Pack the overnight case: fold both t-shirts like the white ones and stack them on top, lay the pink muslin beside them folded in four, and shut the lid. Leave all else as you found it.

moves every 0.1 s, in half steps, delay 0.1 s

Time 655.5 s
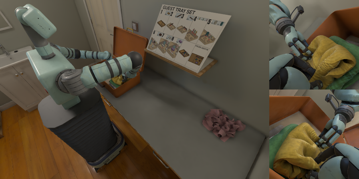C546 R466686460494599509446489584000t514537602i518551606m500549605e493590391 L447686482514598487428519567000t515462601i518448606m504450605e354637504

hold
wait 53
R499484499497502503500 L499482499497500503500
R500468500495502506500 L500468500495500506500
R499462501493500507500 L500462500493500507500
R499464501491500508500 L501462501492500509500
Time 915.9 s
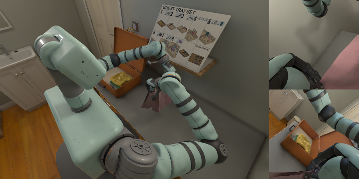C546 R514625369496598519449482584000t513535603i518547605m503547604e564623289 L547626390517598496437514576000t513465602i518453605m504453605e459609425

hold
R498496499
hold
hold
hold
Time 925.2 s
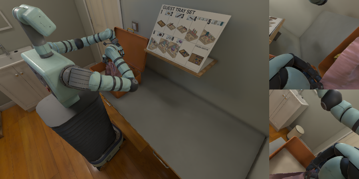C546 R431645471491598515437483576000t513535603i518547605m503547604e486636392 L459645497506600500423505564000t514465602i518453605m504453605e369615505

R492528509498500501500 L492528509504500505500
R490528510 L490528510504500505500
R489528512 L489528512505500503500
R489528514498502501500 L487526513507500505500
R486526514 L487524513505500506500
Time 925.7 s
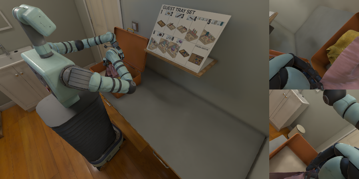C546 R429654474490599514437483576000t513535603i518547605m503547604e482641392 L457654500502600504423499564000t514464602i518453605m504453605e369617504

R487524513 L487524513504500505500
R486524514501500502500 L486524514504500505500
R484522515501502502500 L484522515504500505500
R484520515 L484520515504500505500
R483520517e477514513 L483518517504500505500
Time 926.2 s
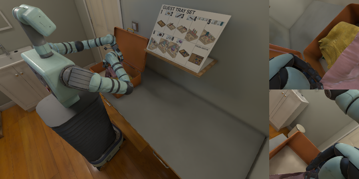C546 R426661479489598514438482577000t513535603i518547605m503547604e477645394 L453661505497600508424493564000t514464602i518453605m504453605e368619504

R481518518e474514516 L483518517505500506500
R481518518 L481518518505500506500
R481518518500502500500 L481518518504498505500
R480518519 L481518518504498505500
R481518521 L481518518504500505500
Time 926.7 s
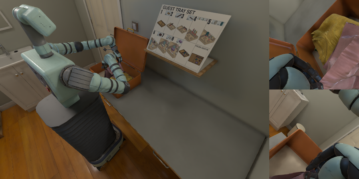C546 R421668484489598514439483577000t513535603i518547605m503547604e471648398 L449667511492599511424487563000t514464602i518453605m504453605e366621504

R481518518 L481518518504500505500
R481516518 L482518519505500506500
R481518518500502500500 L481518518505500506500
R481518518e487496516 L483518517507500505500
R483518517e497488518 L483518517507500505500
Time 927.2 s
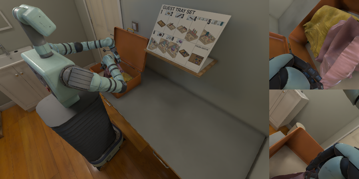C546 R415674490489599513440483578000t513535603i518547605m503547604e465649402 L444673516487598515425480563000t514464602i518453605m504453605e365622504

R483516517502502499500e491492518 L481518515507500505500
R481518518e483500517 L480518516507500505500
R481518518 L481516518507500505500
R483518517 L484516515505500503500
R486512511501502502500 L486512511505500503500
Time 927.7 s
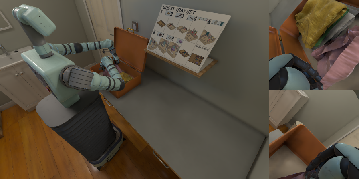C546 R411679496490599514440483578000t513535603i518547605m503547604e462648407 L439679522483596521426473561000t514464602i518453605m504453605e363623504

R489508506 L489508506
R494502502 L496502501501500502500
L499498498
R500496497
hold
hold
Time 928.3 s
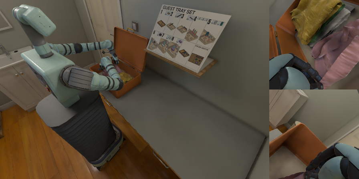C546 R409681498489598514441482579000t513535603i518547605m503547604e459649408 L437681524481596522426471561000t514464602i518453605m504453605e362624504

hold
hold
R501496494
hold
R500496497
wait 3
R497498500 L499498498
R497500503 L496500501501500502500
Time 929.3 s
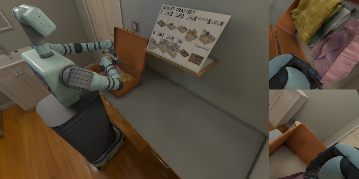C546 R409681498489598514441482579000t513535603i518547605m503547604e459649408 L437681524481596522426471561000t514464602i518453605m504453605e362624504

R495500504499498498500 L494500505
R494500505 L494500505
R494502505 L494500505503500500500
R494502505 L494502505
R492502506500498500500 L493502503501500502500
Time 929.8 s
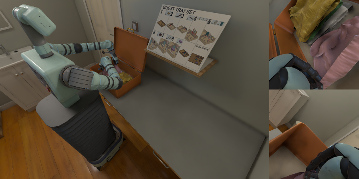C546 R407682499490599513440483578000t513535603i518547605m503547604e458648410 L435682526481595524426470561000t514464602i518453605m504453605e362624504

R492502506 L494502505501500502500
R494502505 L494502505
R495502504 L495502504501500502500
R494502505500498500500 L494502505503500503500
R494502505 L494502505
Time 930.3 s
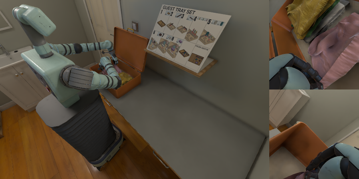C546 R406684502490599513439484578000t513535603i518547605m503547604e455647412 L434684528479595524427468560000t514464602i518453605m504453605e362624504

R494502505 L494502502503500500500
R495504504 L494502502503500500500
R494504505500498500500 L494502505
R494502505 L494502505501500502500
R495502504 L495502504
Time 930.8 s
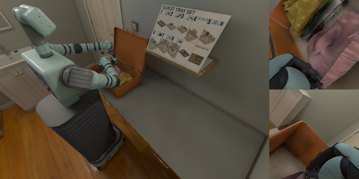C546 R404686504489599512438484577000t513535603i518547605m503547604e453646415 L432686530478594526427466560000t514464602i518453605m504453605e362625504

R495504504 L495504504504500502500
R495504504502498499500 L494504502
R494504502 L494502502501500502500
R493504503499498498500e496486514 L495504504501500502500
R495504504e499484514 L495504504
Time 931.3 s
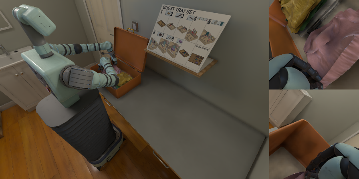C546 R402688506490599512437484576000t513535603i518547605m503547604e451646416 L431688532477593528428465559000t514464602i518453605m504453605e362625504

R495504504e496488511 L494504502501500502500
R495504504e496490511 L494504502503500503500
R495504504e496490511 L494504502
R494504502500498500500e495492509 L494504502503500500500
R494504502e495492509 L495504504
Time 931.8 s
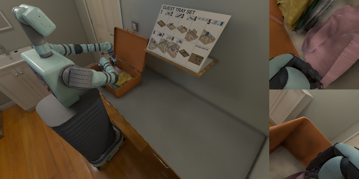C546 R401690508490599512436485576000t513535603i518547605m503547604e450642419 L429690533476593529428463559000t514464602i518453605m504453605e362626504

R497506503e493492508 L497506503501500502500
R497504503e493492508 L496506501
R496504501e493492508 L496504501503500500500
R496506501e493494508 L494504502
R496506501e492494509 L494506502501500502500
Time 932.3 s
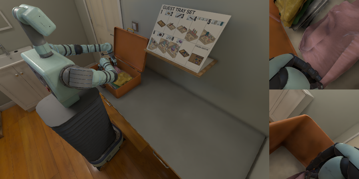C546 R400692509490599511436485575000t513535603i518547605m503547604e449640421 L428692535475592530428461558000t514464602i518453605m504453605e362626503

R496506501e491494508 L494506502501500502500
R496506501500498500500e491494508 L496504501
R496506501e491494508 L497506500501500502500
R497506503e491494508 L497506500
R498506501e489494506 L497504500503500500500
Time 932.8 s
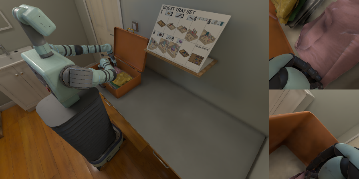C546 R399695510490599511435485575000t513535603i518547605m503547604e447639423 L427695536474591531429460558000t514464602i518453605m504453605e363627503

R497506500e489494506 L496506501
R497504500e489494506 L496506501501500502500
R496504501e489494506 L497506500
R497504500e491494508 L497504500501500502500
R499502498e494496505 L497502500
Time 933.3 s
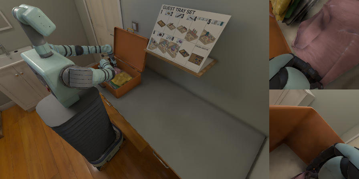C546 R398698511490599511435485575000t513535603i518547605m503547604e444637425 L426698537473591532429459558000t514464602i518453605m504453605e364628502

Re495496504
hold
hold
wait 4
L499494496
hold
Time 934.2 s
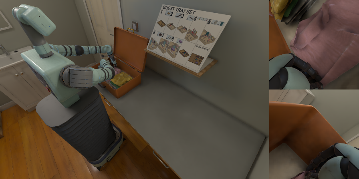C546 R398698512490599511435485575000t513535603i518547605m503547604e444637425 L426698538473591532429459557000t514464602i518453605m504453605e364628501

L499496496
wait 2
Rt500499499i499499499m500502500 Lt501494497i499506497m500501498
Rt500490501i500507501m500509501 Lt500507501i499495500m499492500
Rt500484502i500513501m500513501 Lt499517502i499487500m499487500
Rt500485502i500513501 Lt499518502i500486501m500487501
Ri500508500 Lm500492501
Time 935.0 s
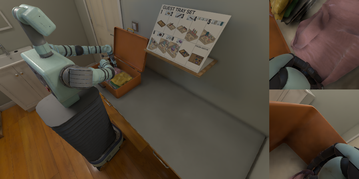C546 R398698512490599511435485575019t513524604i518556606m503557605e444637425 L426698537473591532429459557016t513474604i517446605m503444604e364628501

Lt500505501m500497501
Li500499500
hold
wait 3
R500490497 L500490497
R501484494e511490504 L500482497
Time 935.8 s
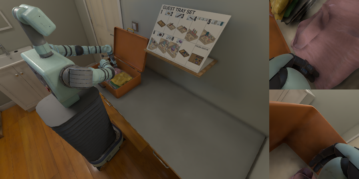C546 R398698512490599511435485575030t513518605i518561605m503560605e444637426 L426698537473591532429459557030t513482605i518439605m503439606e364628502

R501478494e518484506 L497476497
R502474496e518484506 L497474497
R499470496e518482506 L497472497
R501470494e521480506 L499470498
R502470496e518480506 L499470498
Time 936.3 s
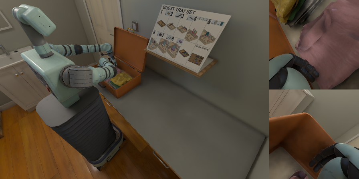C546 R398693511490599511435485575030t513518605i518561605m503560605e448633427 L426693538473591532429459557030t513482605i518439605m503439606e362626503

R502472496e515480506 L500472497
R501478494e511484504 L500476497
R499484496 L499482496
R500490497
L499494498
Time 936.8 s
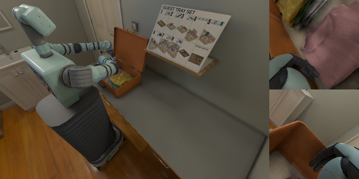C546 R398687511490599511435485575030t513518605i518561605m503560605e453628428 L426687538473591532429459557030t513482605i518439605m503439606e360624505

hold
hold
R507480487501500502500 L499486493500496497500t500502500i500499500m500499500
R515462477501502502500 L500474490499490493500i500498500
R523446468504504502500 L497462487497484490500t500504500i500497500m500497500
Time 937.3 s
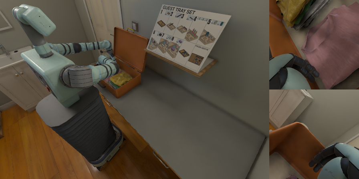C546 R399686511490599512435485575030t513518605i518561605m503560605e455628428 L426686538473591532428459557030t513482605i518439605m503439606e359623506

R531438462504506502500 L496454485494480487500t500502500i500499500m500498500
R534436459503506503500 L499452486493480485500t500505500i500496500m500495500
R535438461503506503500 L499456486493480485500t500501500i500499500m500499500
R538444459503506503500 L497462487493478485500t500505500i500495500m500495500
R540454457501506502500m500501500 L496468488493478485500t500501500i500498500m500499500
